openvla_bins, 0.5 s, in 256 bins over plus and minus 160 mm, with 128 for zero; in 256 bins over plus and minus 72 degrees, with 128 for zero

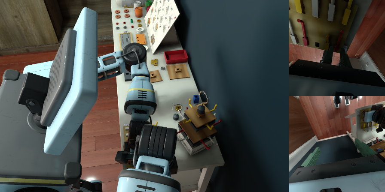R 36 234 666, 4 66 75, -13 -74 66, 110. L -48 261 1027, -14 67 73, 13 74 -66, 23. Base. Camera 1837, -3 -66 -75

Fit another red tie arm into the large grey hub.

128 128 128 128 128 128 255 128 135 136 128 128 128 53 128 128 128
